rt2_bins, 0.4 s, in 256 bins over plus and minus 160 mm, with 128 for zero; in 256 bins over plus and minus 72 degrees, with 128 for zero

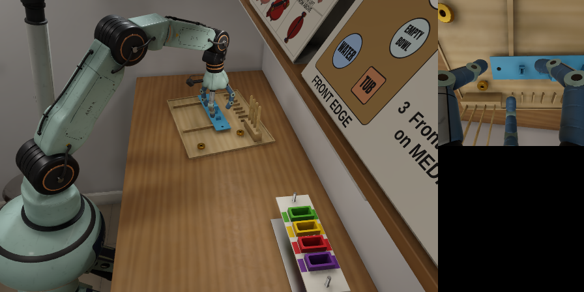R 445 343 91, 1 -2 -100, 36 93 -1, 76, tips 0 -46 146, 40 23 147, -40 23 147. Base. Camera 319 -726 756, 10 78 -62, 99 -13 0

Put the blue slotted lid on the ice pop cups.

0 120 189 112 128 130 130 118 128 128 128 128 128 128 128 128 128 128 128 128
